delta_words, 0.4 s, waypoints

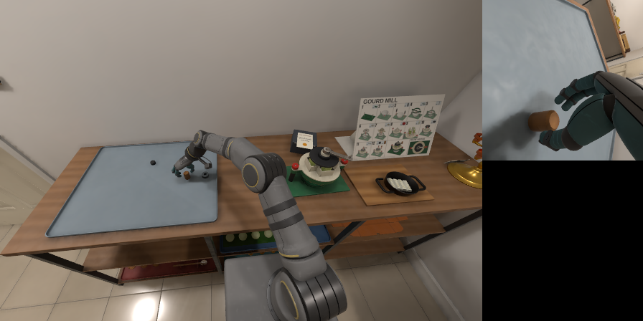R -247 613 499, -9 97 24, -94 0 -35, 40, tips 13 13 105, 20 65 106, 6 66 105. Base. Head -6 47. Camera 662, 0 73 68, 100 0 0

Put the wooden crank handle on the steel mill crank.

R left 2 down 15 away 4 tipaway 0 close 14t500512499i499492499m500493499 B500500500 E499500
